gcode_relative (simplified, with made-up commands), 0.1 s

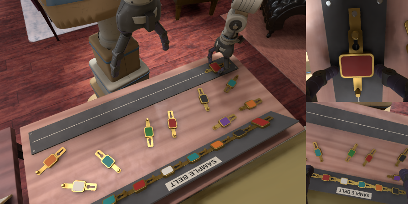R 399 -93 323, 0 0 -100, 0 100 0, 126, tips 0 -74 146, 0 74 147. L 387 302 26, -1 1 -100, 98 -18 -1, 54, tips 0 34 146, 0 -36 146. Base. Camera 665 -259 644, -41 31 -86, 59 81 1

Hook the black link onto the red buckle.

T2 G91 G1 X-0.6 Y-0.6 Z8.5 A0.0 B0.0 C1.5 S46.7
T2 M100 (thumb) 0.0 -1.9 0.1
T2 M100 (index) 0.0 2.1 0.0
